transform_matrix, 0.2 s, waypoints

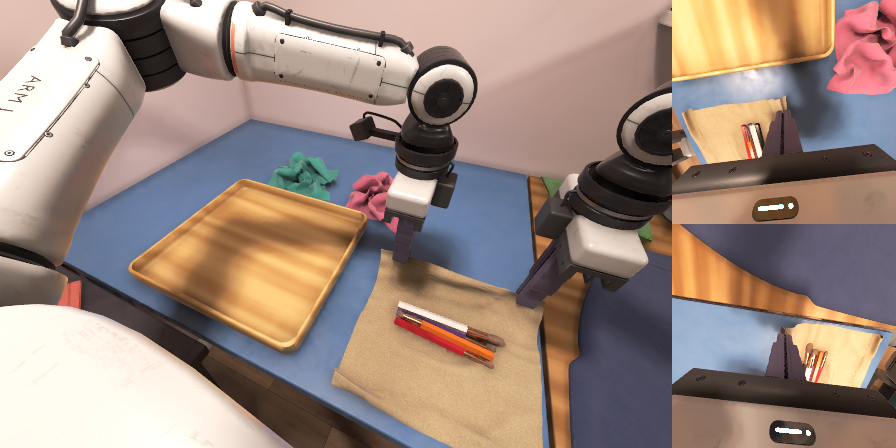R 480 -69 54, 5 1 -100, -99 -13 -5, 2. L 461 116 55, 4 0 -100, 99 12 4, 2. Base. Head 32 42. Camera 141 44 398, 63 39 -67, 53 -85 0
right matrix: 0.126 -0.991 0.046 0.480 -0.992 -0.126 0.007 -0.069 -0.001 -0.046 -0.999 0.054; gripper: 0.002
left matrix: -0.123 0.992 0.043 0.461 0.992 0.123 0.001 0.116 -0.004 0.043 -0.999 0.055; gripper: 0.002
base: 0.000 0.000 0.000
head: 0.558 0.733

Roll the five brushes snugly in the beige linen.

right matrix: 0.126 -0.989 0.073 0.468 -0.992 -0.125 0.014 -0.071 -0.004 -0.074 -0.997 0.067; gripper: 0.003
left matrix: -0.123 0.990 0.070 0.448 0.992 0.122 0.008 0.114 -0.001 0.071 -0.998 0.068; gripper: 0.003
head: 0.561 0.733
